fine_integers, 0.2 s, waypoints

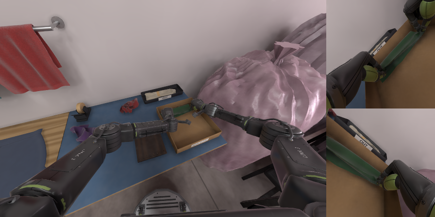R 675 -256 815, 38 7 -92, 87 30 38, 0, tips 12 41 125, 17 49 125, 6 45 63, -10 43 56, -22 42 51. L 601 -67 816, 38 7 -92, -93 1 -38, 0, tips 18 -39 125, 17 -51 126, 6 -45 63, -10 -43 56, -22 -42 51. Base. Head -3 46. Camera 105 -6 1423, 69 -3 -72, -5 -100 0
67491,-25551,81484,16619,23084,4129,0,1197,4062,12477,1690,4950,12506,630,4477,6272,-1001,4318,5570,-2184,4177,5074,60115,-6718,81632,-19875,19776,-3206,0,1793,-3915,12534,1658,-5142,12560,646,-4488,6273,-1005,-4329,5576,-2194,-4157,5076,0,0,0,-505,8044

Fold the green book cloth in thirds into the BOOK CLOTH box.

67123,-25728,81238,16676,22980,4170,0,1737,6303,11609,2072,2923,11603,632,4455,6283,-1013,4344,5556,-2144,4177,5069,59714,-6894,81397,-19834,19819,-3217,0,1743,-6308,11548,2073,-2972,11563,647,-4465,6282,-1017,-4355,5560,-2157,-4156,5073,-8,19,0,-515,8043
